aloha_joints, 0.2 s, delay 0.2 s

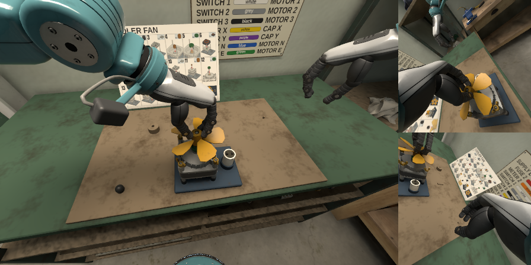R joints 137 71 -100 108 111 -70 -7, 498 -288 202, 0 0 -100, 71 71 0, 24, tips 15 28 125, 23 66 126, 6 67 126. L joints 129 36 -92 125 98 -53 28, 404 6 174, 0 -4 -100, -40 91 -4, 12, tips 15 -33 124, 24 -60 125, 5 -60 125. Torso joints 189. Base. Head 0 48. Camera 199 0 400, 67 0 -74, 0 -100 0
[2.256, 0.623, -1.606, 2.175, 1.708, -0.922, 0.490, 0.13, 0.015, -0.033, 0.124, 0.024, -0.060, 0.125, 0.005, -0.060, 0.125, 2.384, 1.242, -1.745, 1.891, 1.936, -1.218, -0.115, 0.25, 0.015, 0.028, 0.125, 0.023, 0.066, 0.126, 0.006, 0.067, 0.126, 0.189, 0.000, 0.000, 0.000, 0.000, 0.838]

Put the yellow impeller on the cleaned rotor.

[2.225, 0.623, -1.636, 2.196, 1.651, -0.901, 0.512, 0.00, 0.018, -0.056, 0.115, 0.021, -0.046, 0.121, 0.005, -0.048, 0.120, 2.383, 1.239, -1.745, 1.886, 1.937, -1.218, -0.117, 0.25, 0.015, 0.027, 0.125, 0.023, 0.066, 0.126, 0.006, 0.067, 0.126, 0.189, 0.000, 0.000, 0.000, 0.001, 0.838]
